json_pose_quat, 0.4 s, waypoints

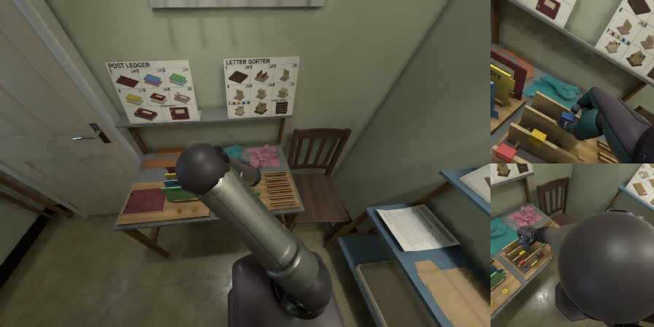R 562 149 191, 23 21 -95, 97 4 25, 2, tips 15 34 125, 16 58 126, 6 44 64, -10 42 58, -22 41 52. Base. Camera 20 148 867, 66 -6 -75, -9 -100 0
{"arm": {"position": [0.562, 0.149, 0.191], "rotation": [0.014, 0.676, 0.720, 0.158], "gripper": 0.002, "thumb": [0.015, 0.034, 0.125], "index": [0.016, 0.058, 0.126], "middle": [0.006, 0.044, 0.064], "ring": [-0.010, 0.042, 0.058], "little": [-0.022, 0.041, 0.052]}, "base": [0.000, 0.000, 0.000]}

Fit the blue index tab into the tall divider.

{"arm": {"position": [0.563, 0.149, 0.186], "rotation": [-0.004, 0.682, 0.716, 0.150], "gripper": 0.000, "thumb": [0.016, 0.043, 0.123], "index": [0.017, 0.050, 0.124], "ring": [-0.011, 0.042, 0.058], "little": [-0.021, 0.041, 0.052]}}
